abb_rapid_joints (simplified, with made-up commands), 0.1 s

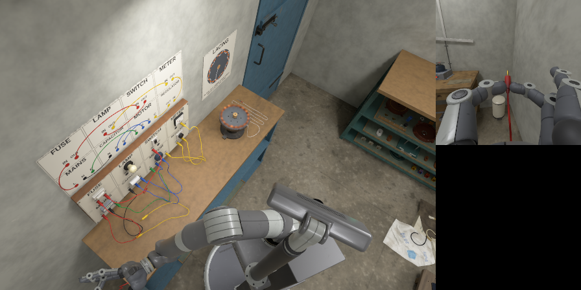R joints -88 40 -10 118 0 -93 134, 65 718 1221, -30 95 8, 95 31 0, 5, tips 0 -16 159, 30 93 177, 0 12 161, -30 104 173. Torso joints 886. Base. Camera -119 443 2381, 47 -26 -85, -38 -92 7
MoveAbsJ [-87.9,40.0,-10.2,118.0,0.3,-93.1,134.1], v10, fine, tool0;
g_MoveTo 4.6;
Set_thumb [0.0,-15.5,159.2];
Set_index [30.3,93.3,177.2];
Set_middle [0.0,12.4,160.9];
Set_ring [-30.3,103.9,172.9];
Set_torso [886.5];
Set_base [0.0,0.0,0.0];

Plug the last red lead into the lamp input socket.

MoveAbsJ [-87.9,40.1,-10.2,117.5,-0.4,-92.8,134.3], v40, fine, tool0;
g_MoveTo 0.5;
Set_thumb [0.0,-7.5,153.2];
Set_index [30.3,93.4,177.0];
Set_middle [0.0,-0.6,152.9];
Set_ring [-30.3,107.6,170.2];
